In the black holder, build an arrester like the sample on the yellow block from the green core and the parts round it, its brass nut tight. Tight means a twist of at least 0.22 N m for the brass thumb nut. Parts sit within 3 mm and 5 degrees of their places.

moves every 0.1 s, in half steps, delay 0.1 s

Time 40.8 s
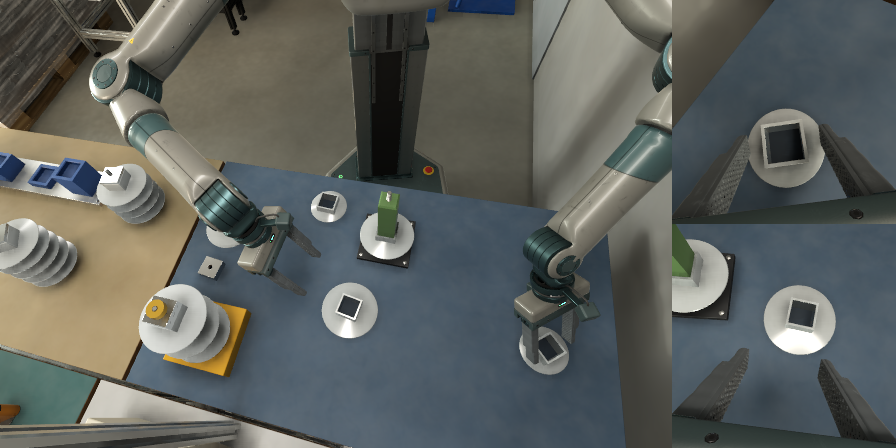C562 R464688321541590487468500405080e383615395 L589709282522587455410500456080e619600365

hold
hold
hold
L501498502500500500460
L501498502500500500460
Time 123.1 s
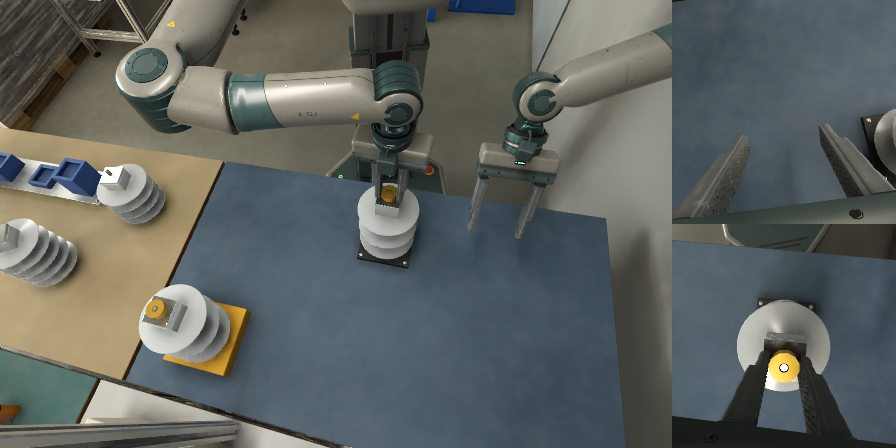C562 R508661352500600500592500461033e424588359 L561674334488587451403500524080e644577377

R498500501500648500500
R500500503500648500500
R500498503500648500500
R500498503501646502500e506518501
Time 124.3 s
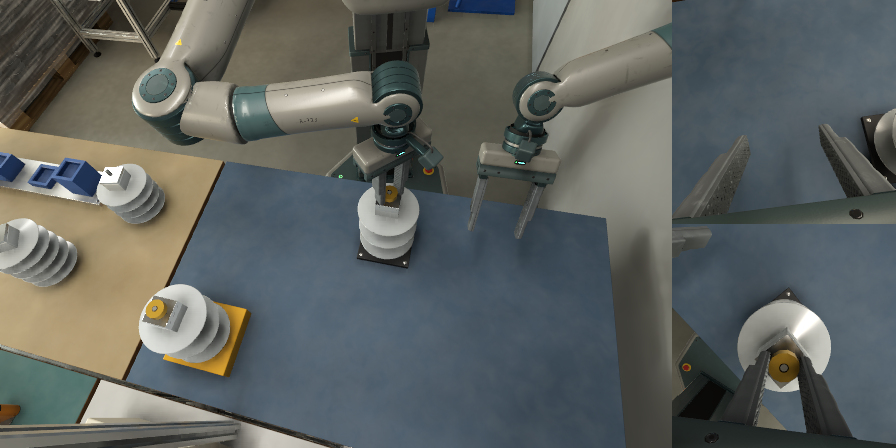C562 R508661352500600500408500460033e424597360 L561674335488587451403500524080e644577377

R500500503500646500500
R498500504500648500500
R500500503500648500500e508524504
R500500503500646500500
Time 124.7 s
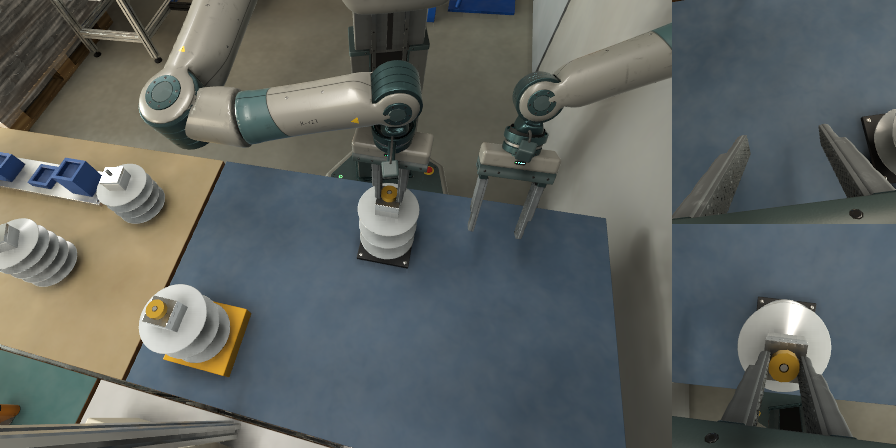C562 R508661352500600500407500536033e425601361 L561674335488587451403500524080e644577376

R500500503501646502500
R498500504500640500500
R498500504501604502500
hold
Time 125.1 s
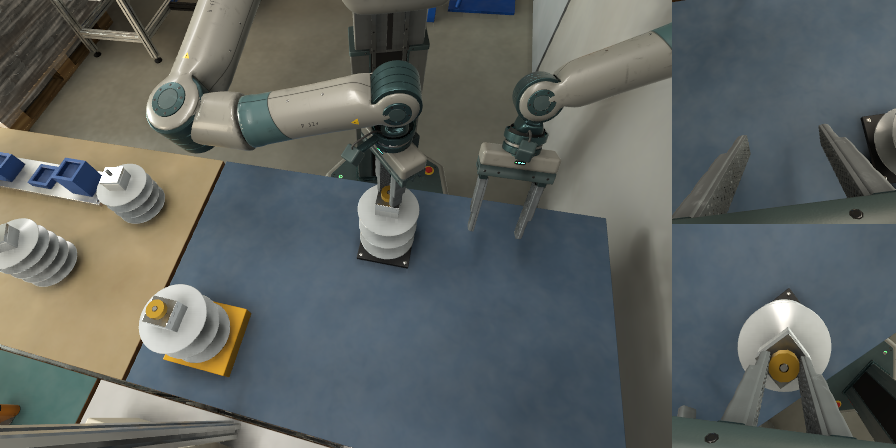C562 R508661352500600500457500590033e425605362 L561674335488587451403500524080e644577376

R498498504500526500500
hold
hold
hold
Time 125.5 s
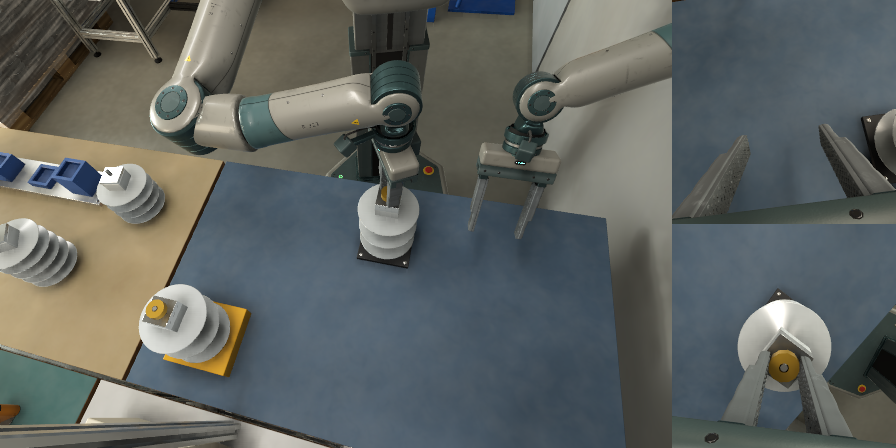C562 R508661352500600500474500597033e425606363 L561674334488587451403500524080e644577377

R500498503500486500511
R500498503500468500500
R498498501500432500500
R498498501500396500500
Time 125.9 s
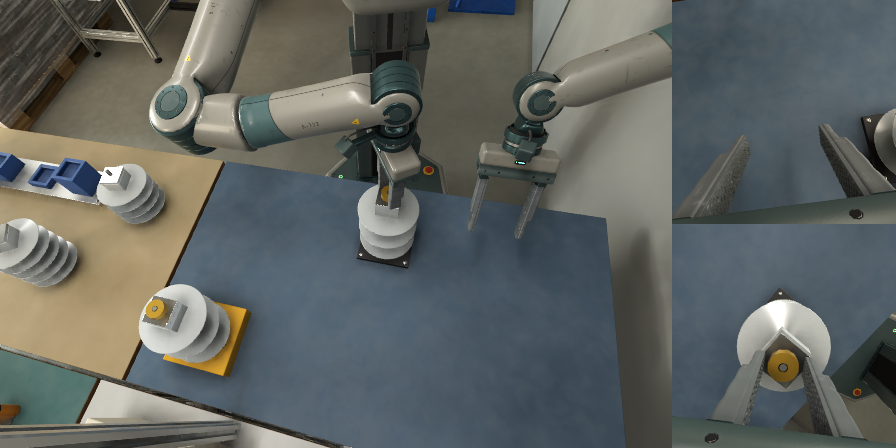C562 R508661352500600500466500594044e425606362 L561674335488586451403500524080e644577377

R498498501500368500500e497470492
R498500501500356500500
R498498501500350500500
R498498501500350500500
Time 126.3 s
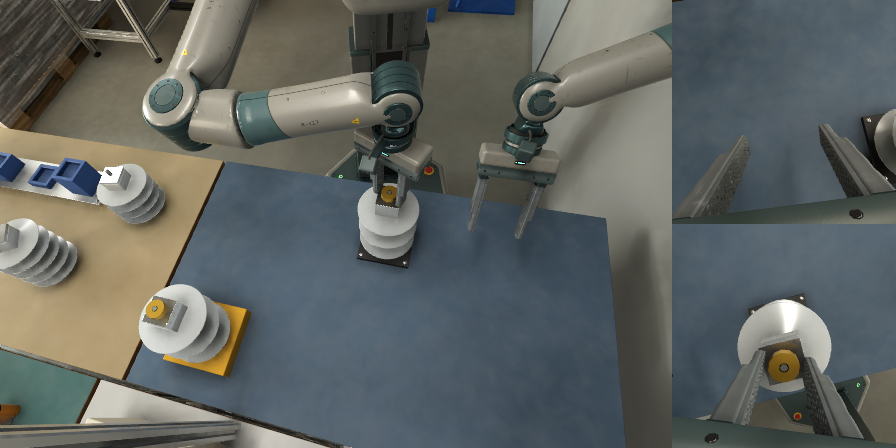C562 R508661352500600500415500553044e425603362 L561674335488587451403500524080e644577377

R500498503502348499500
R500498503500348500500
R500498503500348500500e498470494
R498498501500348500500
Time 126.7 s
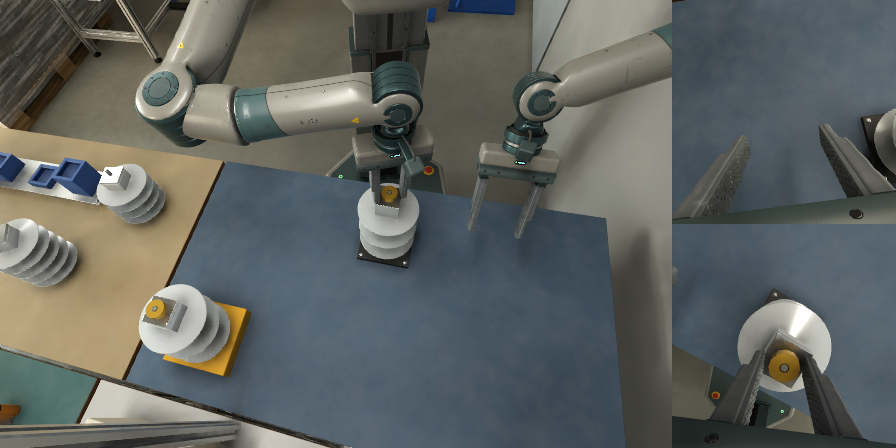C562 R509661352500600500403500476044e424599361 L561674335488587451403500524080e644577377

R497498502500348500500
R497498502500348500500
R497498502500348500500
R500498503500348500500
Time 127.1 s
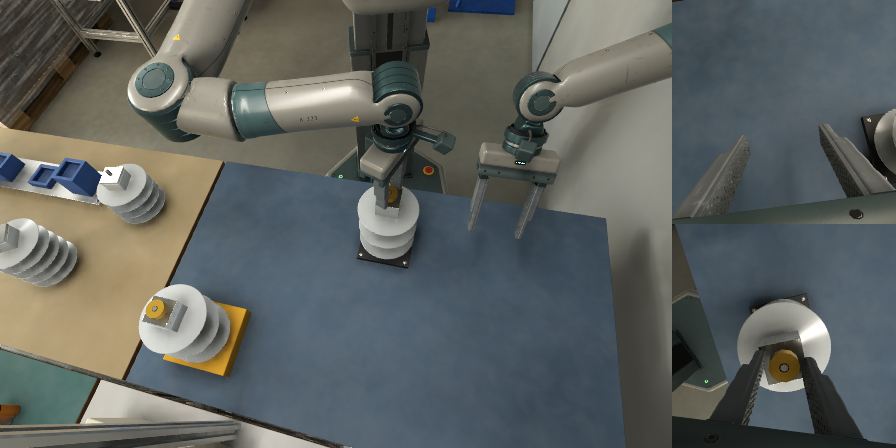C562 R508661352500600500451500413044e424595360 L561674335488587451403500524080e644577377

R500498503500348500500
R500498503500350500500
R498498501500350500500e502478496
R500498503500348500500
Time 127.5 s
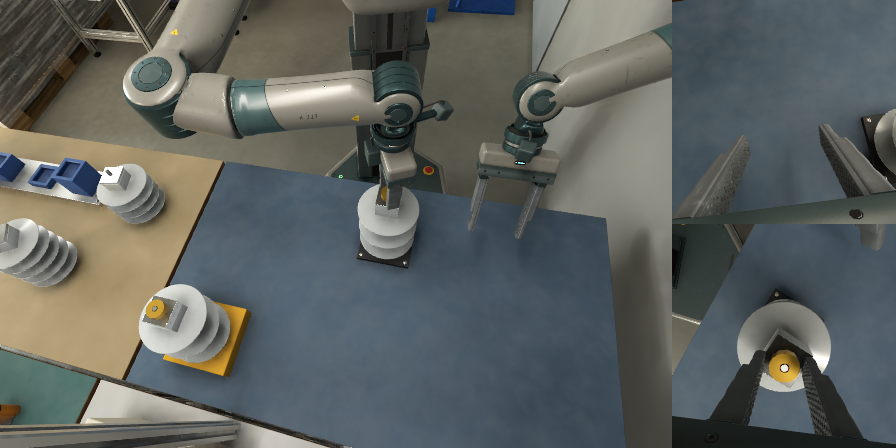C562 R508661352500600500528500404044e424592359 L561674335488587451403500524080e644577376

R500498503500348500500
R500498503502348499500
R498498501502348499500
R498498501502348499500e500478497
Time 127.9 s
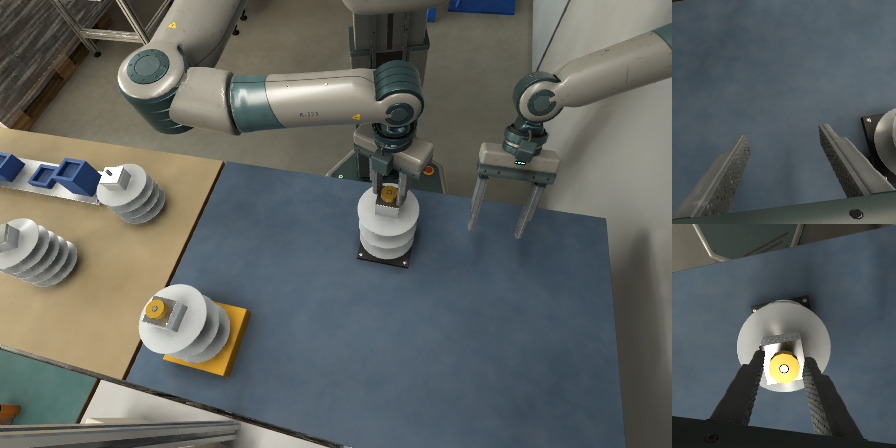C562 R508661352500600500589501454044e424588359 L561674335488587451403500524080e644577376

R498498501500348500500
R498498501499348498500
R500498503500348500500
R500498503502348499500
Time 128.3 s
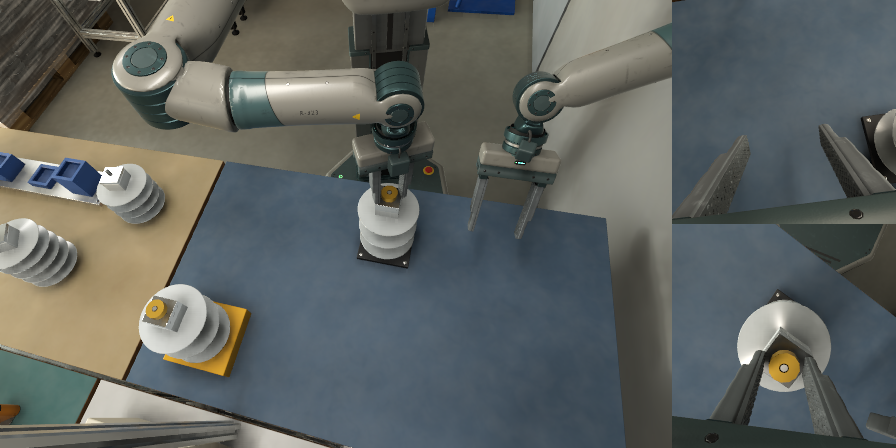C562 R508661352499600500595500533044e425585358 L561674335488587451403500524080e644577376

R500498503502348499500
R498498501502356499500
R498498501499394498500
R498498501499438498500
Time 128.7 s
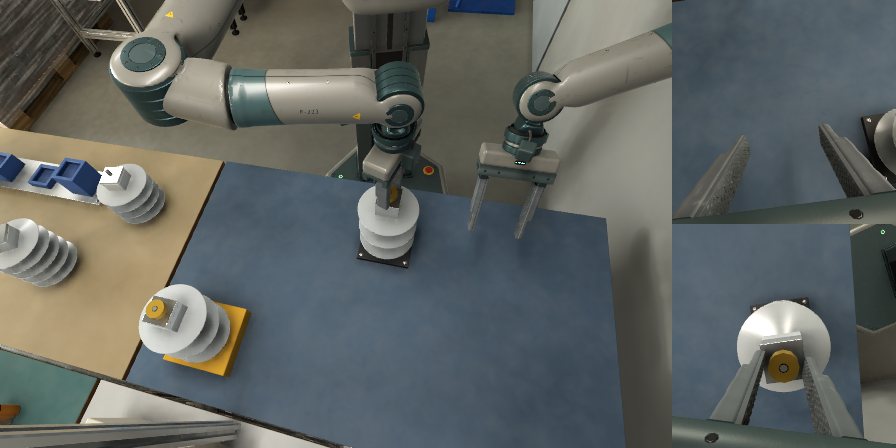C562 R508661352499600501543500590044e425584358 L561674335488587451403500524080e644577377

hold
hold
hold
hold
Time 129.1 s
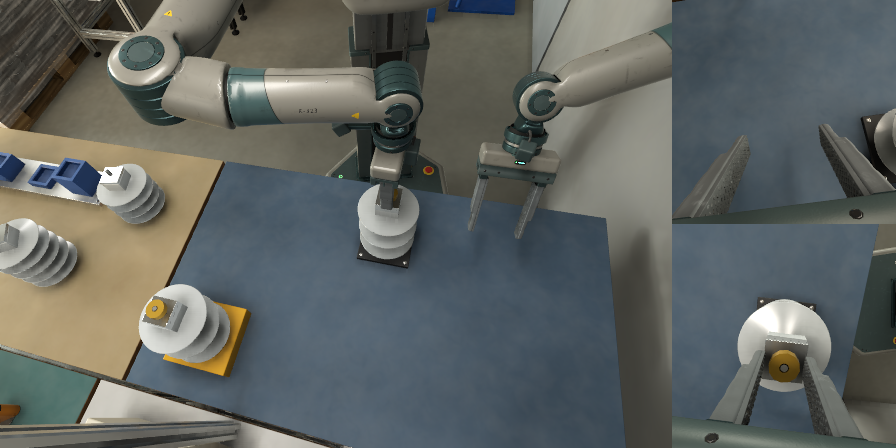C562 R508661352500600500526500597044e424583358 L561674335488587451403500524080e644577377

R498498504500512500460e504498499
R498498504500530500460
R498498504500566500467
R500498503500600500500
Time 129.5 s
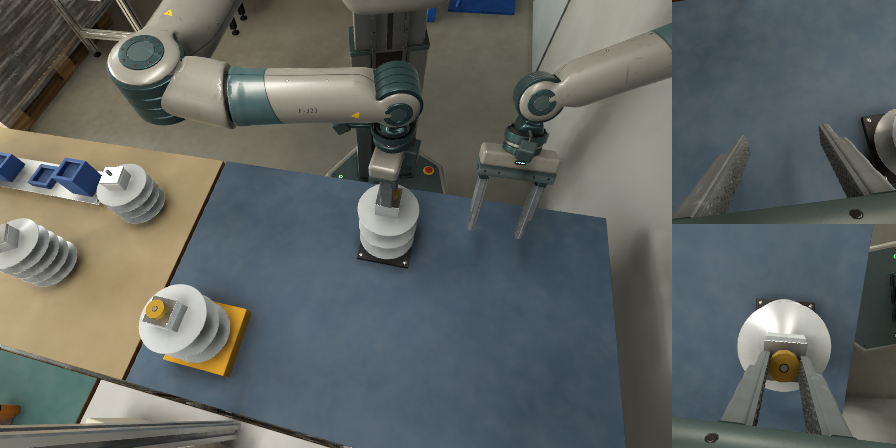C562 R508661352500600500534500594033e424583358 L561674335488587451403500524080e644577377

R500498503500626500500
R500498503500640500500e503512500
R498498504500644500500
R498498504501646502500
